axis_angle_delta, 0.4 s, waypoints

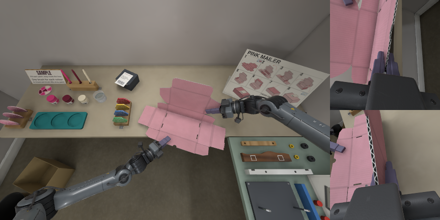R 555 -243 130, 18 80 -58, 93 -32 -15, 6. L 415 -16 35, 65 -71 -27, -30 9 -95, 7. Base. Head 0 62. Camera 225 0 752, 47 0 -88, 0 -100 0

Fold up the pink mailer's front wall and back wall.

right position: -3.5 2.0 -3.1; rotation: -0.27 -0.95 0.13 31.9; gripper: 0.0
left position: 1.1 -1.0 -1.3; rotation: 0.30 0.89 0.36 8.5; gripper: 0.0
base: 0.0 0.0 0.0
